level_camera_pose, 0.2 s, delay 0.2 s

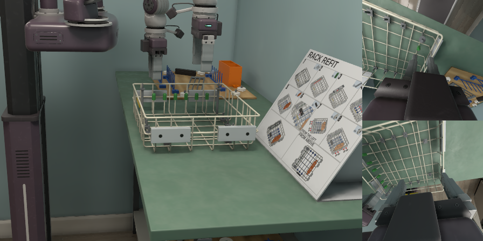R 66 233 1232, 0 100 0, 18 0 -98, 94. L -72 321 1465, 1 100 -1, -35 1 94, 29. Base. Camera 459, 1 31 95, 100 -4 0
R517558558500600500518500402094 L482580616501600499465501594029 B500500500

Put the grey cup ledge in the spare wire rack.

L488579634500600501415500552029
